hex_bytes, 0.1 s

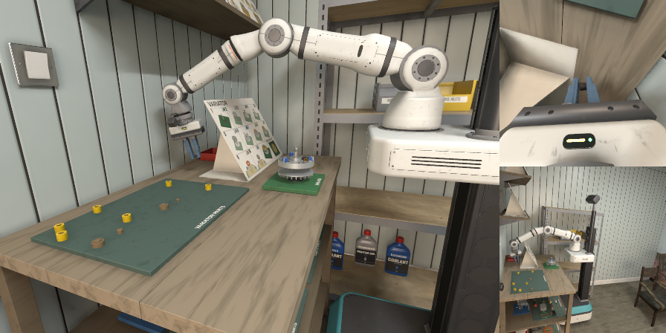R -204 205 945, 21 97 10, -98 20 9, 13. Base. Camera 1117, -1 26 97, 100 2 0

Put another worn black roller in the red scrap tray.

6AF7F481F7E884D8BAE54800800800
